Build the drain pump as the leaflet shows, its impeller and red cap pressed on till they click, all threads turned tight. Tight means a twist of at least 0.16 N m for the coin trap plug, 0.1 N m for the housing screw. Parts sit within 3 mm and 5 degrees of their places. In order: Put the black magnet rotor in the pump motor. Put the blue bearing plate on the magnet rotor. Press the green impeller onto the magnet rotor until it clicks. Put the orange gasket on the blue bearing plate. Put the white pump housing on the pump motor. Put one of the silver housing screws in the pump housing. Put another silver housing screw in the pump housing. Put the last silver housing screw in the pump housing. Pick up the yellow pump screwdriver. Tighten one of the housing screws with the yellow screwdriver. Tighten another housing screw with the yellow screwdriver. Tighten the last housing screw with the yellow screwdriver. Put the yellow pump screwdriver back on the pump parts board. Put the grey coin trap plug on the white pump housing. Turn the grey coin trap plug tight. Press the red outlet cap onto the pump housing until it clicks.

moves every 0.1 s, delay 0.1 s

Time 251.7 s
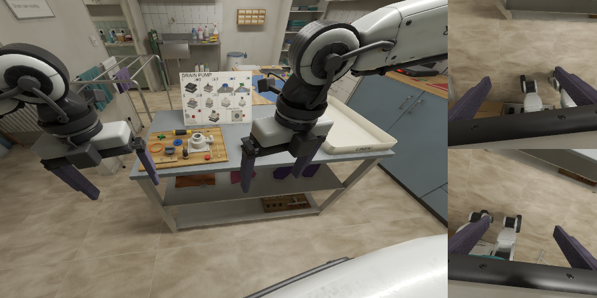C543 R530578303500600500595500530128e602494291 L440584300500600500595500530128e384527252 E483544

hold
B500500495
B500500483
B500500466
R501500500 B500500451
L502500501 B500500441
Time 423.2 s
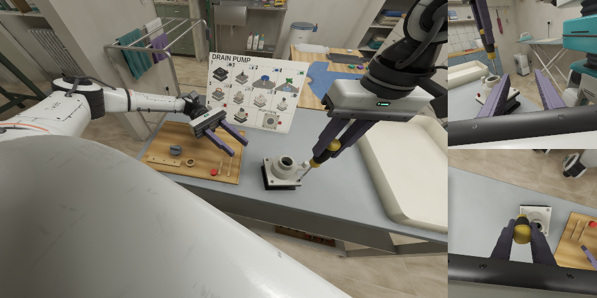C552 R563576305500600500402501521029e607516245 L513591320568505427427500432050e416553327 E532552

R500503500501561500500
R500503500500561500500
R500503500500560500500
R500503500500560500500
R500503500500556500500e498490498
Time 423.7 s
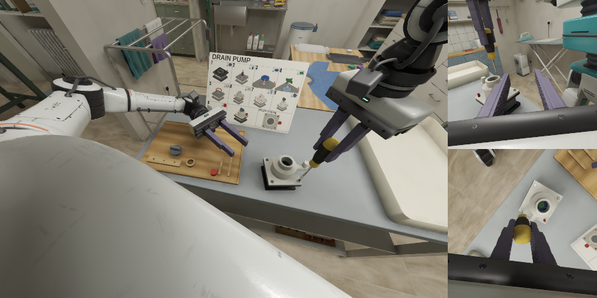C552 R563576305500600500476500597029e607512244 L513591320568505427427500432050e416553327 E532552

R500503500500535500500
R500503500500513500500
hold
hold
R500499500500476500500
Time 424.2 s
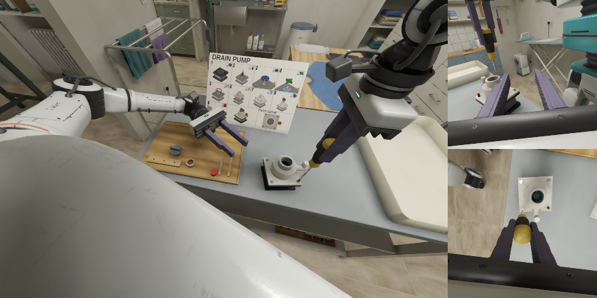C552 R563576305500600500518500598029e606510244 L513591320568505427427500432050e416553327 E532552

R500496500500451500500
R500496500500442500500
R501498499500442500500
R501500499500442500500
R501500500500441500500
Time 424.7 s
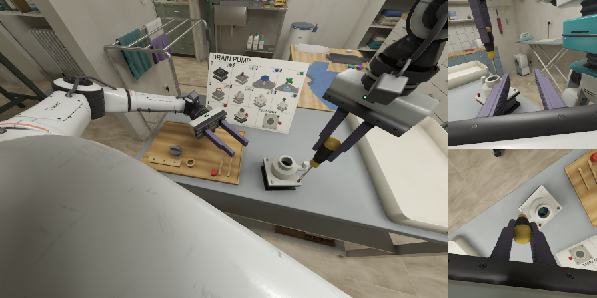C552 R563575305500600500432500574029e607513244 L513591320568505427427500432050e416553327 E532552

R501500501500441500500
R500500501500442500500
R500500500500442500500
R500500500500441500500
R501500501500441500500e500503501
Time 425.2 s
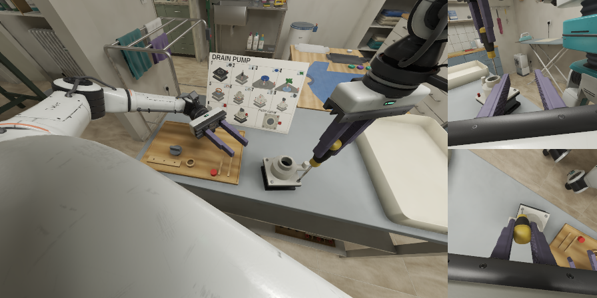C552 R563575305500600500402500482029e607518245 L513591320568505427427500432050e416553327 E532552

R501500501500441500500
R500499501500442500500
R499500500500442500500
R499500500500441500500
R500500500500441500500
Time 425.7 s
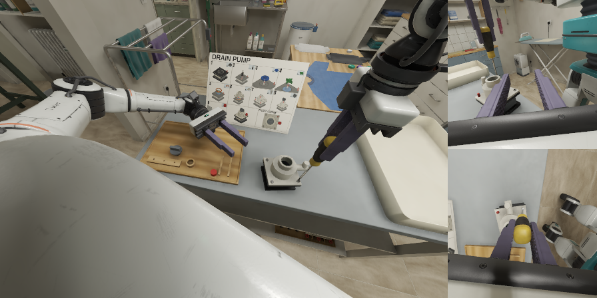C552 R563575305500600500484500401029e608520246 L513591320568505427427500432050e416553327 E532552

R500500501500441500500
R499500501500441499500
R499500500500442499500
R499500499500442500500
R499503500500441500500
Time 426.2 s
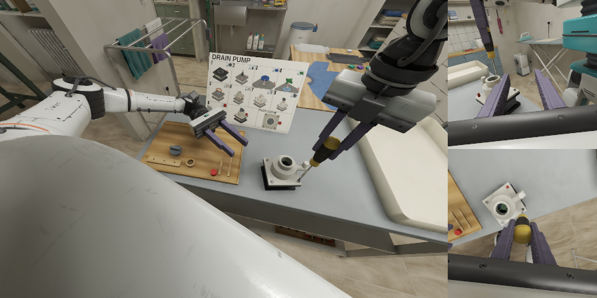C552 R563575306500600500582500443029e607524247 L513591320568505427427500432050e416553327 E532552

R500506500500449500500
R500505500500491499500
R501506500500536500500e501497498
R501506501499555500500
R501506500499559500500
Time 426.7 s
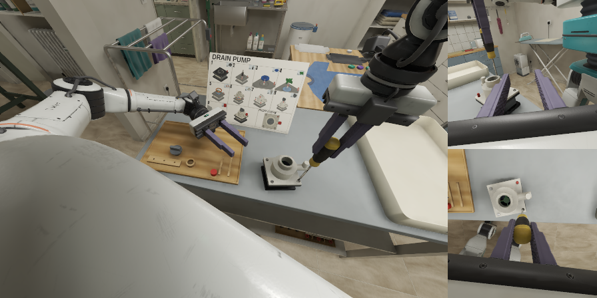C552 R563575306500600500590500457029e607524247 L513591320568505427427500432050e416553327 E532552

R501506499500560500500
R501506499500560500500
R501506500499560501500
R501506500499560501500
R500506499500560500500
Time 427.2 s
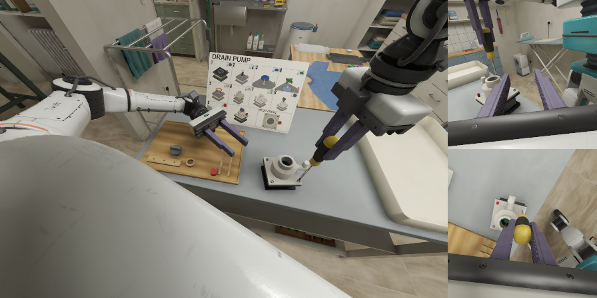C552 R563575306500600500501500400029e607522247 L513591320568505427427500432050e416553327 E532552

R499506498500560500500e502494496
R500506499500560501500
R500506499500560501500
R499506500500560501500
R499506500500560501500
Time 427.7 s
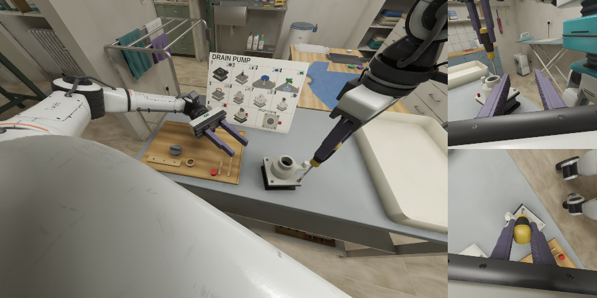C552 R563576305501600500411501455029e607519246 L513591320568505427427500432050e416553327 E532552

R499506500500560501500
R499506500501560501500
R499506500501560501500
R499506500501560501500
R499506501501560501500e500492497
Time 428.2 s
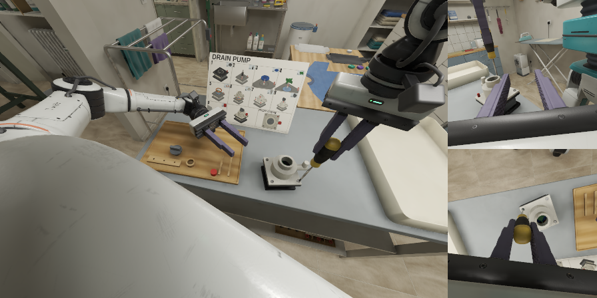C552 R563576305501600500421501561029e607516245 L513591320568505427427500432050e416553327 E532552

R499506501501560501500
R499506501501560500500
R500505502501552500500
R501502501500511501500
R501500501500466501500
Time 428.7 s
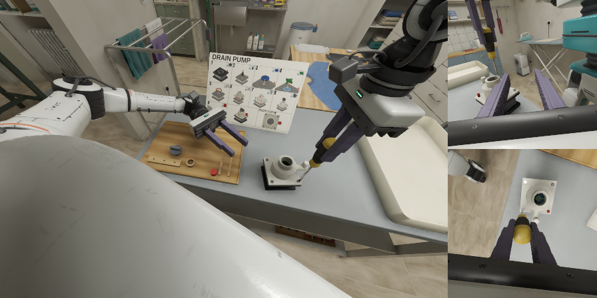C552 R563576305500600499506501600029e606511244 L513591320568505427427500432050e416553327 E532552

R501499500501446500500
R501498500501442500500
R500499500500442500500
R501500500500442500500
R501500500500441500500
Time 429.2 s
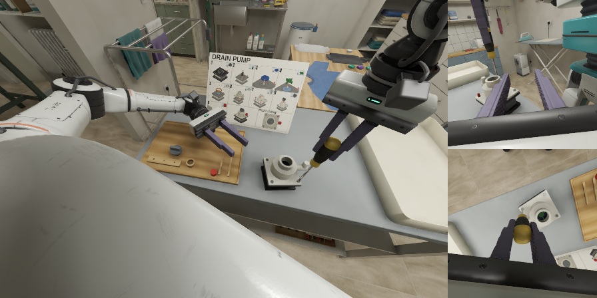C552 R563575305500600500418500557029e607515245 L513591320568505427427500432050e416553327 E532552

R501500500500441500500
R500500501500442500500e500503501
R500500501500442500500
R500500500500441500500
R500500500500441500500
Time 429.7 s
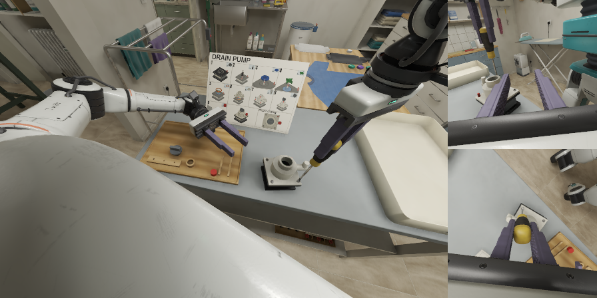C552 R563575305500600500413500451029e607518245 L513591320568505427427500432050e416553327 E532552

R500500501500441500500
R499500501500441500500
R500500501500442500500
R500500500500442500500
R499500500500441500500
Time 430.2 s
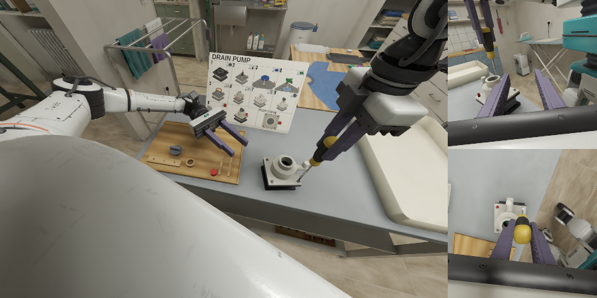C552 R563575306500600500507500400029e608522246 L513591320568505427427500432050e416553327 E532552

R499500500500441500500
R499500500500442499500
R499500500500442499500e499500501
R499499500500441500500e500491498
R499499500500445500500
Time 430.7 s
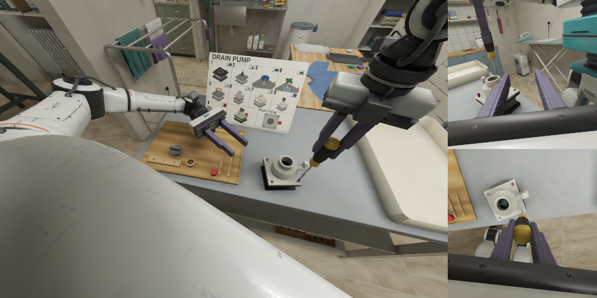C552 R563576306500600500593500463029e607524247 L513591320568505427427500432050e416553327 E532552

R500500500500466500500
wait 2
R500499500500500500500
hold
R500500500
R500503500
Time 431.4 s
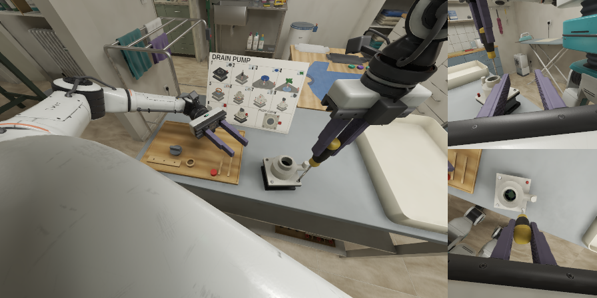C552 R563576306500600500600500504029e607523247 L513591320568505427427500432050e416553327 E532552

R501506499500504500500
R501506499500525500500e501497498
R502506500499547500500
R502506500499557500500
R501506500499559500500
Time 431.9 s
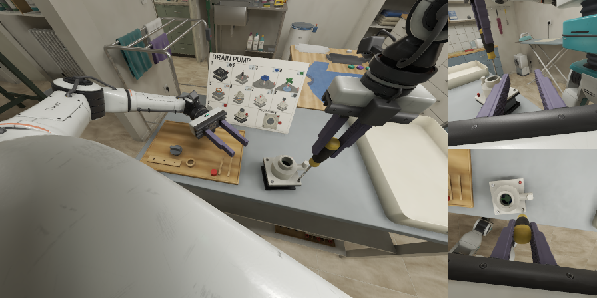C552 R563576306500600501595500467029e608521246 L513591320568505427427500432050e416553327 E532552

R501506499499559500500
R501506499499559500500
R501506499499559500500
R501506499500560501500e501494497
R500506498500560501500
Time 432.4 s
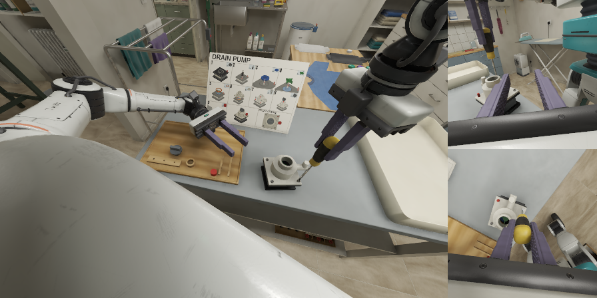C552 R563576306501600500513500401029e607519246 L513591320568505427427500432050e416553327 E532552

R500506499500559501500
R500506499499559501500
R500506500500559501500
R499506499500559501500
R499506499500560501500
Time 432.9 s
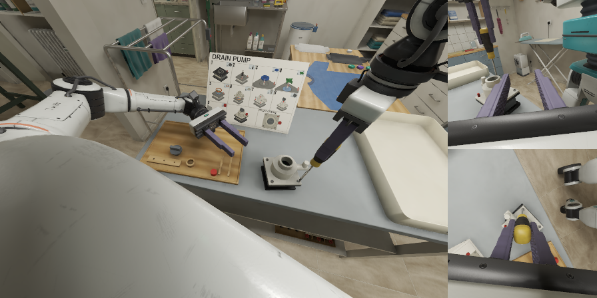C552 R564576305501600500416501446029e607515245 L513591320568505427427500432050e416553327 E532552

R499506500500560501500e500492497
R499506500500559501500
R499506500501559500500
R499506500501559500500
R500506501501560501500
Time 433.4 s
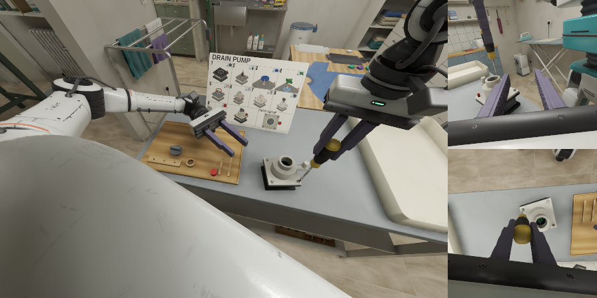C552 R563576305501600500415501552029e606511244 L513591320568505427427500432050e416553327 E532552

R500506501501560500500
R500506502500559500500e497490497
R500505502500551500500
R500502501501510500500
R501499500501465500500
